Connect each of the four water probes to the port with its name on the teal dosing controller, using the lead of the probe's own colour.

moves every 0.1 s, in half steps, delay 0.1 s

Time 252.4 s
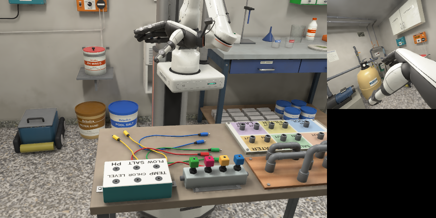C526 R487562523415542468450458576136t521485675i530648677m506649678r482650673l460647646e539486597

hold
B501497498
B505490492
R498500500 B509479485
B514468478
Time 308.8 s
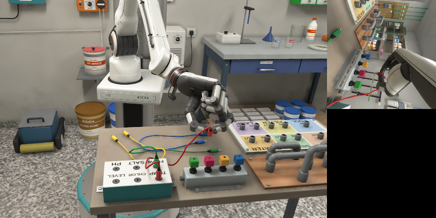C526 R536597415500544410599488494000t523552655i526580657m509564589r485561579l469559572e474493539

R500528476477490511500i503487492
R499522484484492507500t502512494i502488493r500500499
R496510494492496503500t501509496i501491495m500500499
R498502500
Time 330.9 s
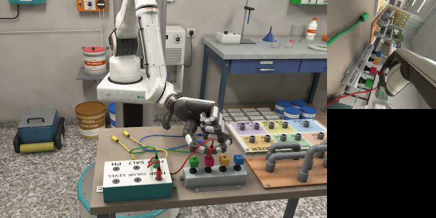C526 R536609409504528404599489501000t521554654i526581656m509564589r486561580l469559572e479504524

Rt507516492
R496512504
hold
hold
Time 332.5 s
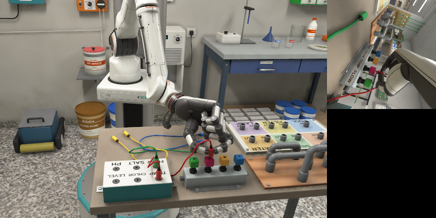C526 R536608409503529404600490500000t526554653i526581657m509564589r486562579l469559572e479503525

R498510504502500500500t502516492i503483490
R498512504
hold
hold
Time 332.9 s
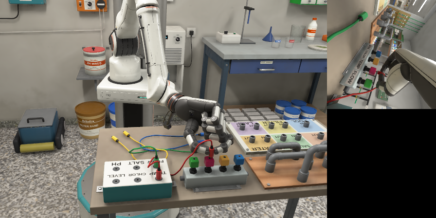C526 R536608409503529404600490500000t525554653i526581656m509564589r486562579l469559572e479503525

R496512504
hold
hold
R498502504
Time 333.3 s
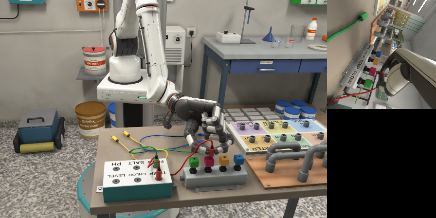C526 R536608409503529404600490500000t524554653i526581657m509564589r486562579l469559572e479503525

R498492504500500500500
R496488506
R494484506
R492490505
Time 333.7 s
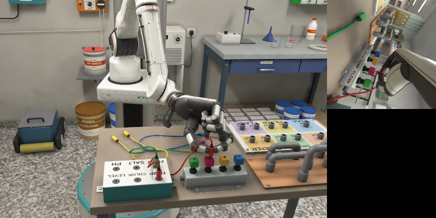C526 R536606410503529404600490500000t525554653i526581656m509564589r486562579l469559572e478502526

R492498503
R494506504
R496510502
R498510502
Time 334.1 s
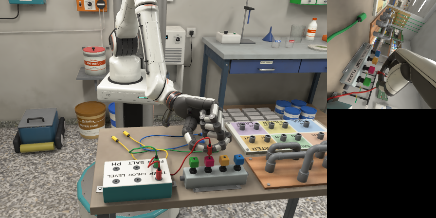C526 R535608410503529405600490500000t525554653i526581656m509564589r486562579l469559572e478502526

R500506502
R498506502
R498508502
R498508504
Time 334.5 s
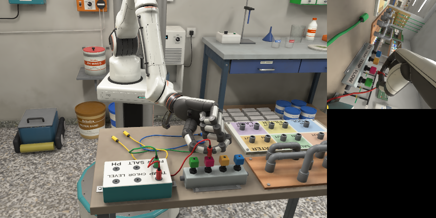C526 R535608410503529404599490501000t525554653i526581656m509564589r486562579l469559572e478503525

R498510504
hold
R496510504
hold
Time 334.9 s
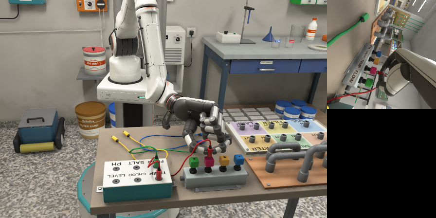C526 R535609410503529404599490500000t525554653i526581657m509564589r486562579l469559572e478503525

hold
R498512506
R498516506502500502500
R498520504502500504500
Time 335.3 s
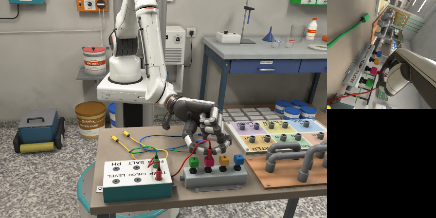C526 R535609410503529404600490501000t524554653i526581657m509564589r486562579l469559572e479504524

R498524504
R496526506
R496526504t503516492
R496524504
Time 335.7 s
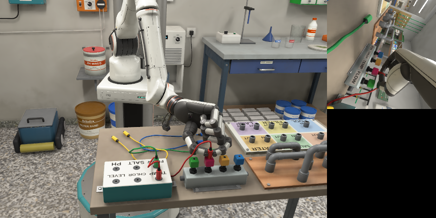C526 R536611410503529404600491501000t522554653i526581656m509564589r486562579l469559572e479505523

hold
hold
hold
R496512502502500504500
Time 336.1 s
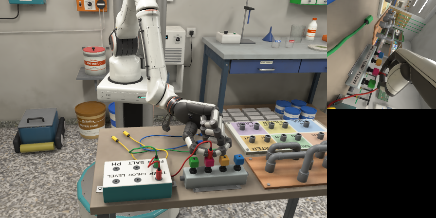C526 R536611410503529404600491501000t521555653i526581656m509564589r486562579l469559572e479505523

R496504502500500504500
R498496504498500504500
R498490504498500506500
hold
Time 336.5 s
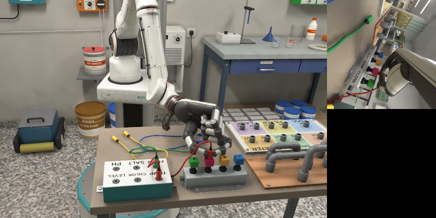C526 R536611410502529404600495501000t523554653i526580656m509564589r486562579l469559572e479504525

hold
hold
Rt501508496i501491496
R498496502t499500500i500499500
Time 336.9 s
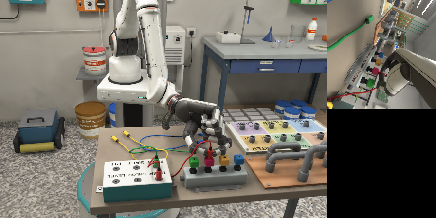C526 R536611410502528404600495501000t524554654i526580656m509564589r486562579l469559572e479503525

Rt500499500i500501500
Rt500498500i500502500
Ri500502499
Rt500497500i500502500
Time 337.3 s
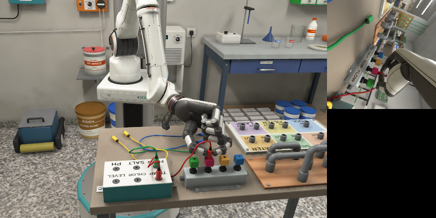C526 R536610410502528404600495501000t524552654i526583656m509564589r486562579l469559572e479503525

Rt500496500i500504500
Ri500503500
Rm500498506r500498505l501498504
R497498510m500497510
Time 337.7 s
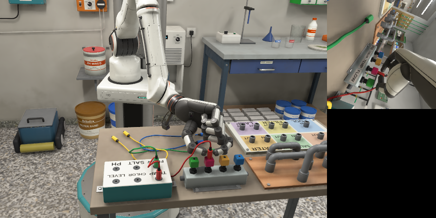C526 R536610410502528404600495501005t524548654i526586656m509563590r486561580l469559573e479503525

R498490528i499500500m500497511r500497509l501497508
R497480548502502498500t501499501m499500509r500499506l500499505
R496474568504504496500m499501506r499501505l500500504
R496478570508506493500m500500503r500500503l501500502
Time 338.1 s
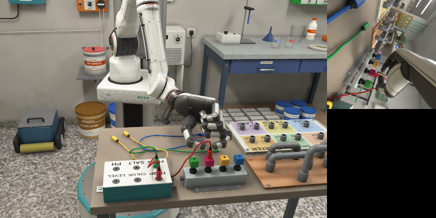C526 R535607419501530405600494500006t524547655i525587656m509561603r486559589l469556581e478498532

R497486550515512487500m500501502r500500503l501500502
R498496526521518483500l501500502
R499502516525518482500r500499502l500500502
R497504514525518482500m500500501
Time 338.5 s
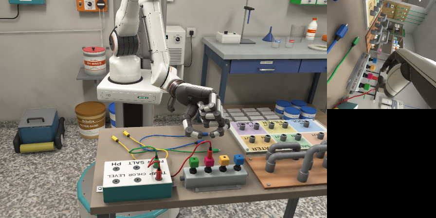C526 R535607427495543410598483487006t525547655i525587656m509562605r486559592l469556583e478494539

R495502512525518482500r500499501l501499501
R495504512523518479500r500499501
R497502510523520479500
R497506512525518482500
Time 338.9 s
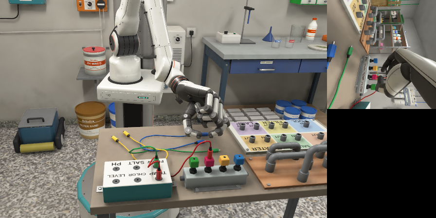C526 R534609430491560421591473469006t525547655i525587656m509561605r486557594l470555584e477492543

R497504512525518482500
R495506512523518481500
R495504512523518481500
R495506514525518482500
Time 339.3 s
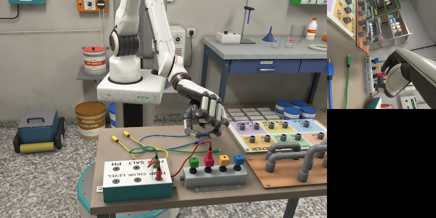C526 R534612433491575435582468452006t525547655i525587656m509561605r486557594l470555584e476491545

R495504514523518481500
R495506512523520479500
R495506514523518479500
R495506514523518481500
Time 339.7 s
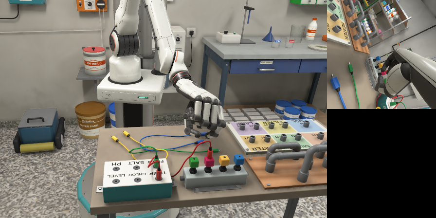C526 R533614436495587450569467435006t525547655i525587656m509561605r486557594l470555584e475490547

R493508516525518482500
R493508516525518482500
R493508516523518481500
R495508516523518481500
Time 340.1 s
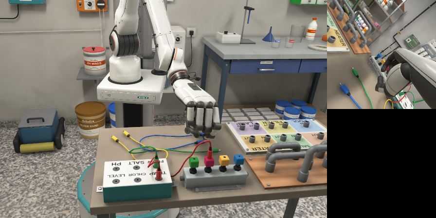C526 R533617440503595467554471421006t525547655i525587656m509561605r486557594l470555584e474490548

R495508518525518482500
R497510518525518482500
R497512518523518479500
R499514516523518481500
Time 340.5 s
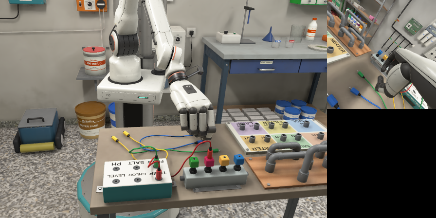C526 R533619445513598484539480410006t525547655i525587656m509561605r486557594l470555584e473490548

R499512514521516483500
R501512510519514485500
R503512510517512485500
R505514508517512485500
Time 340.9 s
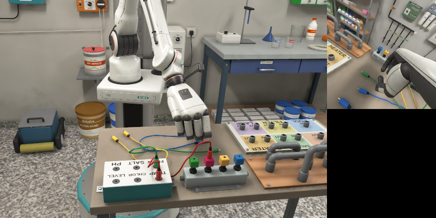C526 R534623448524597496527490404006t525547655i525587656m509561605r486557594l470555584e473490546

R507514508517512487500
R508512506515512489500
R508510504513510491500
R504508504508506493500
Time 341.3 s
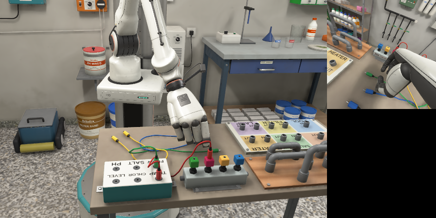C526 R537626449532595505518499402006t525547655i525587656m509561605r486557594l470555584e475492543

hold
hold
hold
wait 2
R510504505
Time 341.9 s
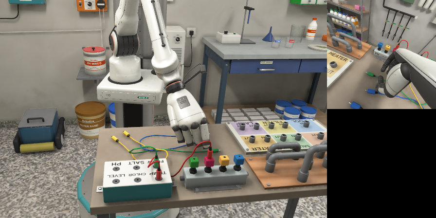C526 R537626449533594506517500401006t525547655i525587656m509561605r486557594l470555584e475492542

R524512505
R536520508
R538524506
R528526506
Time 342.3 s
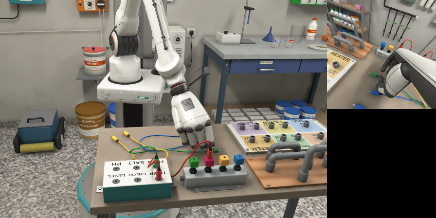C526 R543630451533594506517500402006t525547655i525587656m509561605r486557594l470555584e479494539

R516526503
R504520500
R500516502
R498508502
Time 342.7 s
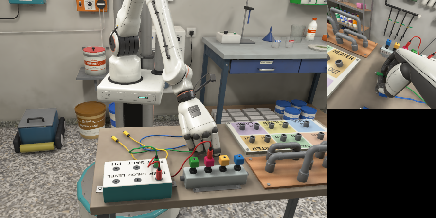C526 R547635451533594506517500402006t525547655i525587656m509561605r486557594l470555584e482497536

R498504502
hold
hold
Rt499502500i500497500
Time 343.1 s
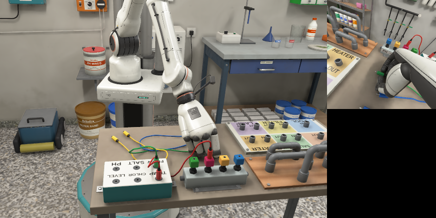C526 R547636451533594506517500401006t525547654i525587656m509561605r486557594l470555584e482497536

Rt500504500i501495500
hold
Rt500503500i501495500
R498500502t499503500i500495500
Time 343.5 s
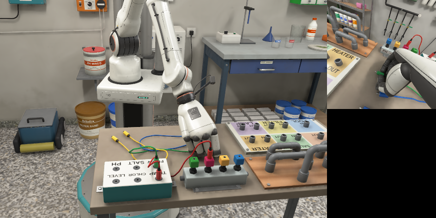C526 R546636451533594506517500401000t525550654i526582657m509562605r486557594l470555584e482497536

Rt500501499i500498499
Rt500508496i501492495m500500497r500501496l500501497
Rt502514492i503486491m500499495r500500496l501500496
Rt502516492i503485491r500500496l501501496
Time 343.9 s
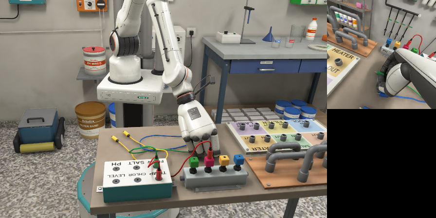C526 R546637451533594506517500401000t525552653i526579655m509561602r486557591l470556582e482497536

Rt502515493i503486493m500500495r500500496l501501496
Rt501511496i501491497m500500495r500500496
Rt501507498i501495499m500500496r500501496l500501497
Rt501509496i500493497m500500496r500501496l500501497
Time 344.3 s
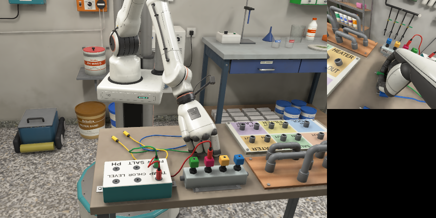C526 R546636451533594506517500401000t524552654i526579656m509561596r486557586l470557577e482497536

R498496502t502512495i502490495m500500496r500501496l500501497
R498480502t502514494i502488494m500500496r499501496l500501497
R498460500500498500500t502513494i502489495m500501496r499501497l500501497
R494442496494492504500t502509496i502491496r499501497
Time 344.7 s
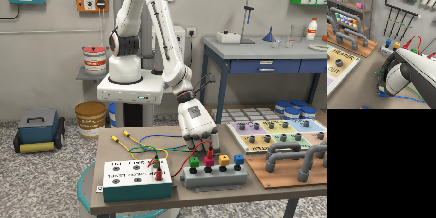C526 R546632451533594506518500402000t524553654i526579656m509561591r486559581l469559573e480495538

R491440491486488507500t501507496i501493496m500502498r500502498l500501498
R491454489479482509500t501506497i501494497m500502498l500501499
R491472489475478510500t501508496i501493496m500502499r500502499
R491482489473478510500t502510495i502491495
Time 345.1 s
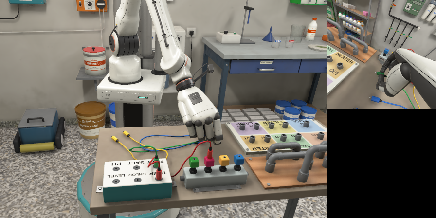C526 R544623448527596496531488406000t525552654i526579656m509564588r486560579l469560572e477492543

R489482489473478510500t502512494i502489494
R489482487473478510500t502514493i502488493
R487484487473476510500t503516492i503486492
R487484485473476510500i503485491
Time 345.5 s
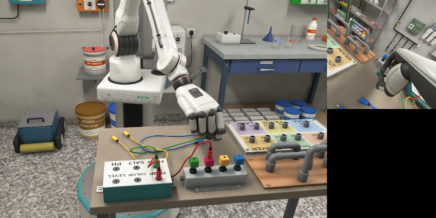C526 R542619444521596481548473416000t525553654i526579656m509564589r486561579l469560572e475491544

R485482485473476510500t502518491i503484491
R485482485473478510500t502518491
R485482485473478510500
R485482483473478510500
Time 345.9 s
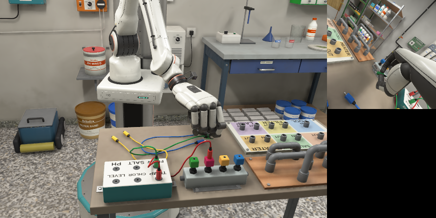C526 R539616439517592465564462433000t525553654i526579656m509564589r486561579l469560572e473491544

R485480483473476510500
R483480483473476510500
R483480483473476510500
R483480481473478510500
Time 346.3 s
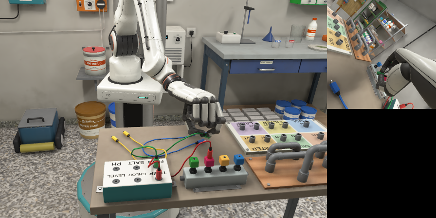C526 R536611435517585450578457454000t525553654i526579656m509564589r486561579l469560572e471491542

R483480481473478510500
R481480481473476510500
R481478481473476510500
R481478481473478510500
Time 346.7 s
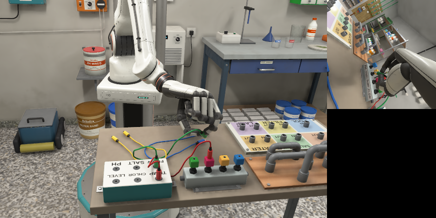C526 R532606429521575437587457478000t525553654i526579656m509564589r486561579l469560572e469492539

R481478481473478510500
R479476479473476512500
R479476479473476512500
R479476477473478510500
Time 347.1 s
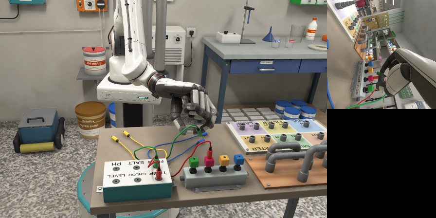C526 R529601424526563427593463502000t525553654i526579656m509564589r486561579l469560572e466494536

R479480477473478510500
R482484475473476510500
R484488473473476510500
R488494473473478510500
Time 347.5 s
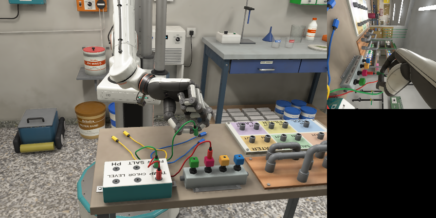C526 R525597418535549421593474525000t525553654i526579656m509564589r486561579l469560572e463497530

R492502475473478510500
R496512476473478510500
R500520474475478510500i503482490
R503522480479482509500
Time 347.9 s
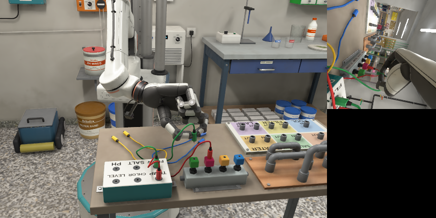C526 R525599412546537419589488545000t525553654i528579656m509564589r486561579l469560572e462503522

R503520486486488505500
R502510496492494503500t502517491i498484491
R500502500t501513494i496488494m500500499
Rt501509496i496492496r499501499
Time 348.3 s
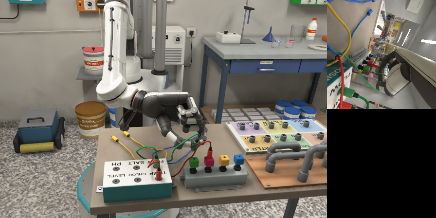C526 R526602410549532419586494551000t524553655i530578657m509564588r486561579l469560572e462506518

hold
R498498502m500500501
hold
hold
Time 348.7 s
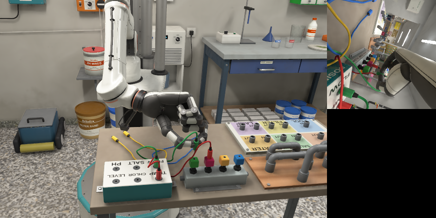C526 R526602410549533419586494550000t524552655i527578657m509564589r485562579l468560572e462506518

R498496500
hold
hold
hold
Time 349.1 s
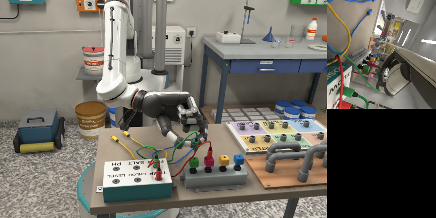C526 R526602409549533419586494550000t524552655i527578657m509564589r485562579l468560572e462506518

hold
R498504504
R498512504
R498516502
